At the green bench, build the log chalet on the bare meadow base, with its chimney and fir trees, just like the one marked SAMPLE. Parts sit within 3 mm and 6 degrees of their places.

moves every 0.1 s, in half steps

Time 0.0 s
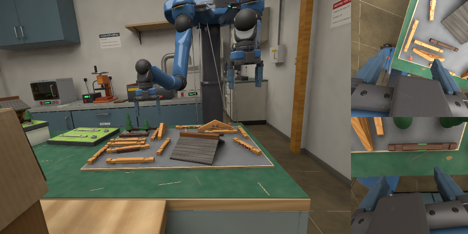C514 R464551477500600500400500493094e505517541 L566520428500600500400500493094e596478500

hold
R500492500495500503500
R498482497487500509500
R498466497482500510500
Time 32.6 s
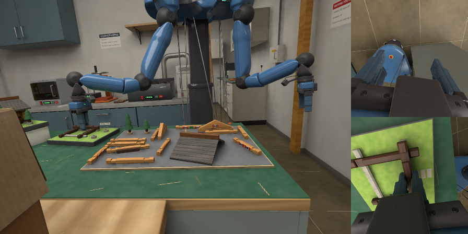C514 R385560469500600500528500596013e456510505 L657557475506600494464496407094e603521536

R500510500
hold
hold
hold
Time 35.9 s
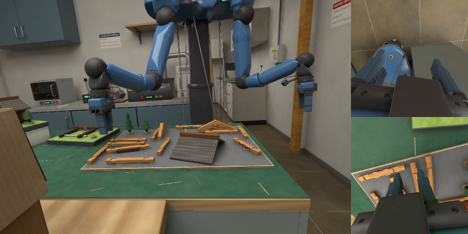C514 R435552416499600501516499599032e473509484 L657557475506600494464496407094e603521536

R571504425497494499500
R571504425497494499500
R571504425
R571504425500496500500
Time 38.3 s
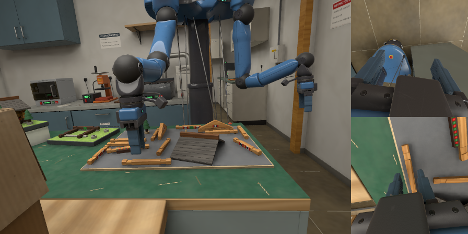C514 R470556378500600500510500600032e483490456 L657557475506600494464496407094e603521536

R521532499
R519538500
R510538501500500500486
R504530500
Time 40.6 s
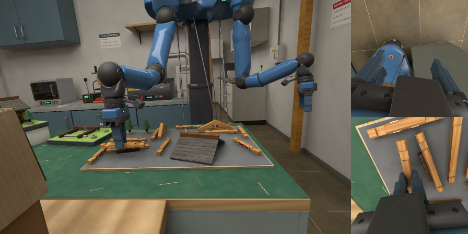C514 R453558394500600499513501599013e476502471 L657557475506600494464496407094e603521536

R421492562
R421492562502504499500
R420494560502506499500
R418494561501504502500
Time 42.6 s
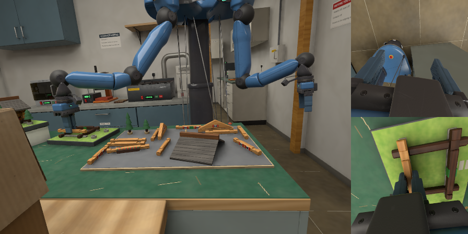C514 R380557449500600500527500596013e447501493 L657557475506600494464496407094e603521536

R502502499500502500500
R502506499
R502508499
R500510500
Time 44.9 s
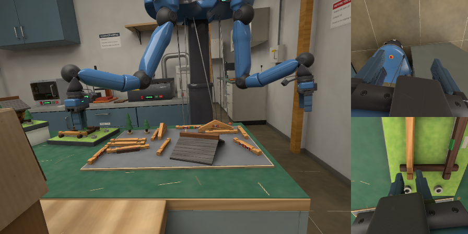C514 R398553444499600500507501600026e459508494 L657557475506600494464496407094e603521536

R606494469502462499500
R606494469501462497500
R606494469499464498500
R604494470500464500500
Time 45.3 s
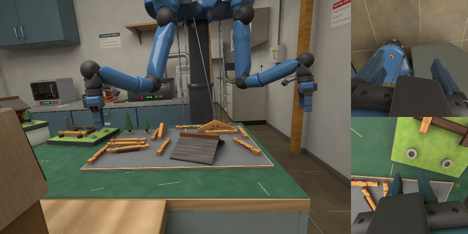C514 R421551436499600500478500598032e471513496 L657557475506600494464496407094e603521536

R604494470498462501500
R605494467496462500500
R603494468496464500500
R603494468496464500500
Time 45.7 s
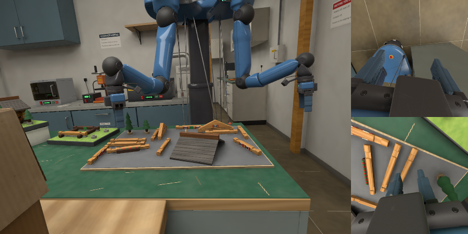C514 R444550429498600497452502588032e481516498 L657557475506600494464496407094e603521536

R603494468496464500500
R603494468496464500500
R603492468496464500500
R606492469498462501500
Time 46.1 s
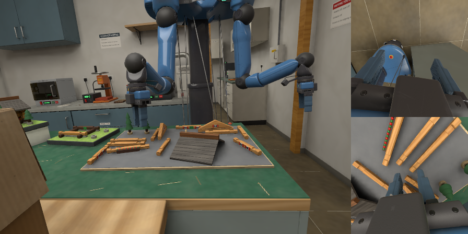C514 R467548422498600493429503571032e488517499 L657557475506600494464496407094e603521536

R606494469500462500500
R606492469499464498500
R604492470499464498500
R604492470502464499500
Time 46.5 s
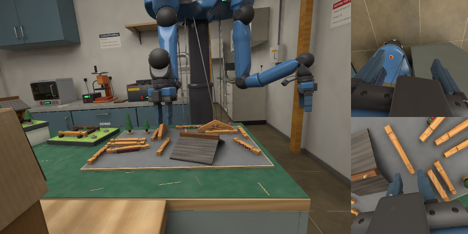C514 R491547416499600493412503548032e494516495 L657557475506600494464496407094e603521536

R604492470503464501500
R604492470503464501500
R604492470504464500500
R602492471507464500500
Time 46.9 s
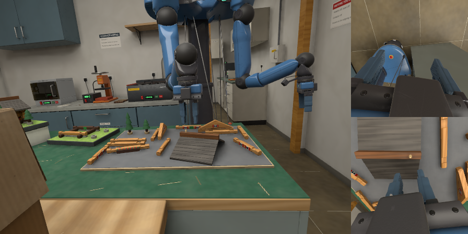C514 R514545409500600496402501522032e501512486 L657557475506600494464496407094e603521536

R601492472507464500500
R602494471504464500500
R604498470502462499500
R601506470500464500500
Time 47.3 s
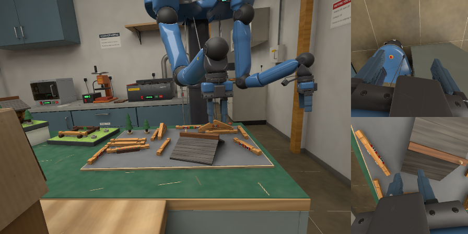C514 R537545402500600500400500493032e512505476 L657557475506600494464496407094e603521536

R596518473500466500500
R576534478499474498500
R550546485499482498500
R524540492
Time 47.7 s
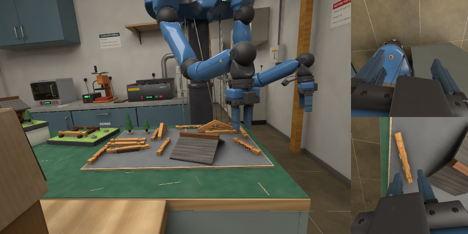C514 R554552397499600500404499473032e520498469 L657557475506600494464496407094e603521536

R505526497499498498500
R497512499
hold
hold
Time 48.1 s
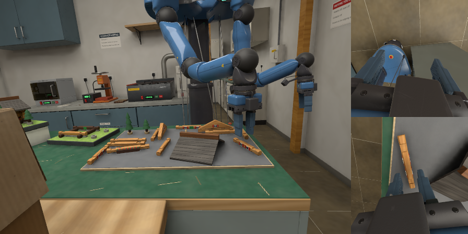C514 R555555397500600500404500472032e521498469 L657557475506600494464496407094e603521536

hold
R503518493
R507534489
R506540491
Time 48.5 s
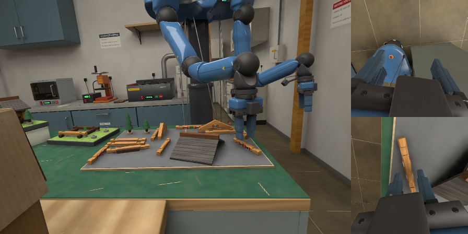C514 R556559396500600500404500472032e521496468 L657557475506600494464496407094e603521536

R504538495499500498486
R501528497
R499514498
R500506500
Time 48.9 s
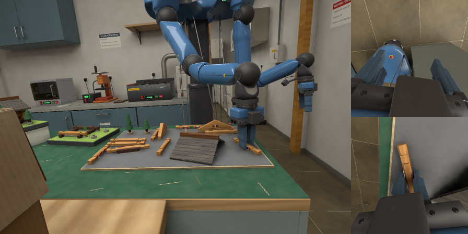C514 R556565395501600500404501472018e522495467 L657557475506600494464496407094e603521536

hold
hold
R500498500500500500482
hold
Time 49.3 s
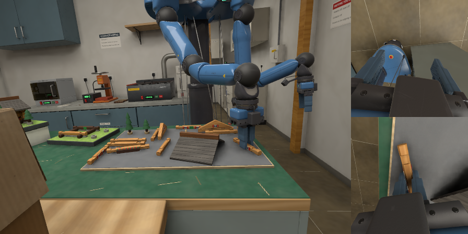C514 R556566395501600500404501472013e522495467 L657557475506600494464496407094e603521536

hold
hold
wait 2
R500486500
R498470501
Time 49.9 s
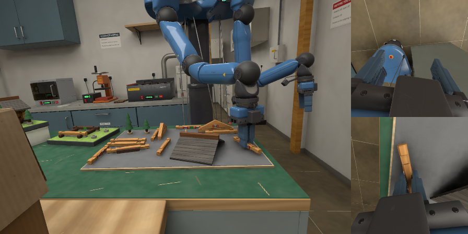C514 R556565395501600500404501472013e522495467 L657557475506600494464496407094e603521536

R494448501
R486430500
R466422498501504502500
R447422498501506502500
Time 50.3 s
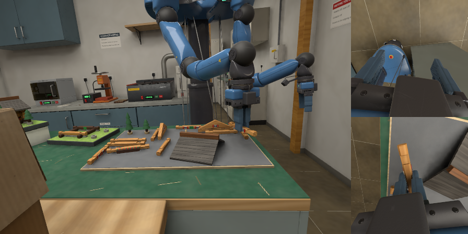C514 R551548395500600499404500474013e520497468 L657557475506600494464496407094e603521536

R427436496500506500500
R411456497501508502500
R398478500503510501500
R396494499500508500500
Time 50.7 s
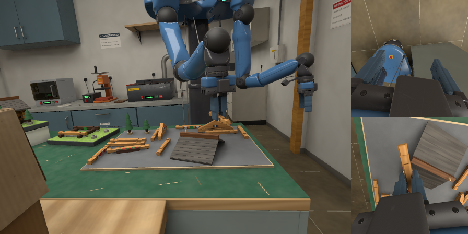C514 R531540394501600500402501480013e511500469 L657557475506600494464496407094e603521536

R396504504500508500500
R397506508501510502500
R396506511499510503500
R397506513498510501500
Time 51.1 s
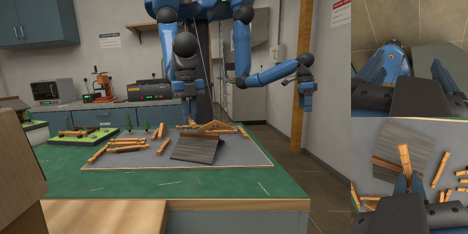C514 R510541396500600499401500486013e501505472 L657557475506600494464496407094e603521536

R398506514497510499500
R397506520496510500500
R398506522497510502500
R400506525498510501500
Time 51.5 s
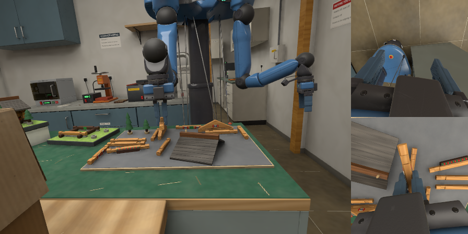C514 R485543400500600496400500494013e492508478 L657557475506600494464496407094e603521536

R400506529498510501500
R401506531499510503500
R404506534499510503500
R404506539499510503500
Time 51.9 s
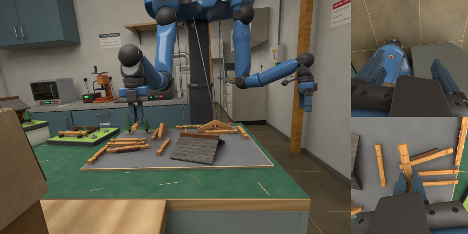C514 R463544408499600495400499502013e484511483 L657557475506600494464496407094e603521536

R404506543501510502500
R407506544501510502500
R409506547501510502500
R410506552503510501500
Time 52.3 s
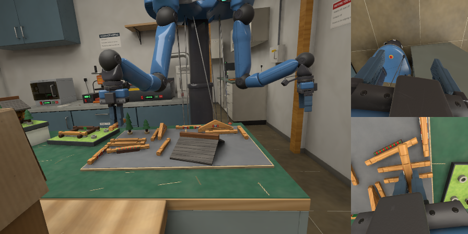C514 R444545417498600496400499509013e478512488 L657557475506600494464496407094e603521536

R412506555502510499500
R413506557502510499500
R414506559503510501500
R416504562504510500500
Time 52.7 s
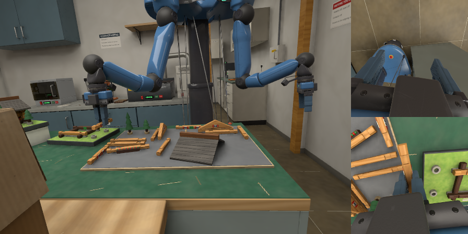C514 R423547431499600498402500517013e471512492 L657557475506600494464496407094e603521536

R420504564504510500500
R421508566502508499500
R422512568502508499500
R427514567501510502500
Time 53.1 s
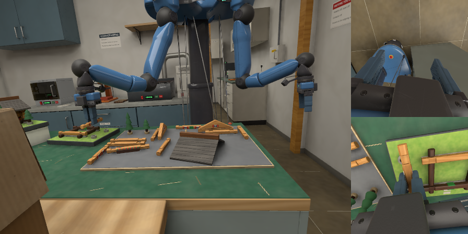C514 R405549446501600499403501524013e464511497 L657557475506600494464496407094e603521536

R439520557501508502500
R455526545500506500500
R474524526
R490518511
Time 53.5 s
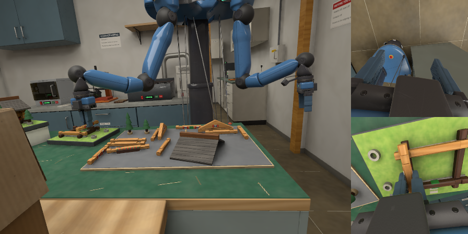C514 R397555455501600499404501528013e460511500 L657557475506600494464496407094e603521536

R498510504501500502500
hold
hold
hold
R500502500
